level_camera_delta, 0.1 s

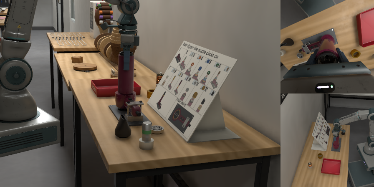R -44 288 1404, -1 100 0, -3 0 100, 59. Base. Camera 471, 1 27 96, 100 -3 0

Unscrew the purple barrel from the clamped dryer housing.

R499501501499500500515 B500500500
